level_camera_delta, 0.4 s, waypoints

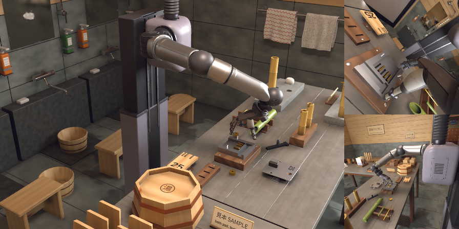R 275 786 1407, -1 100 -1, -87 0 49, 80, tips 13 -7 104, 20 86 105, 5 86 105, -8 34 55. Base. Camera 874, 0 44 90, 100 0 0

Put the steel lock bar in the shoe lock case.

R557492520500410500493t500504501i500496501m500497500r500500499 B500500500
